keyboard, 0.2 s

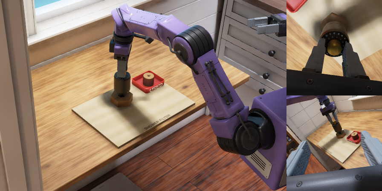R 445 806 1514, -98 10 -14, -11 26 96, 94. L -23 947 1403, 0 100 0, -11 0 -99, 34. Base. Camera 1095, 3 60 80, 100 -5 0

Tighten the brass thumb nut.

-
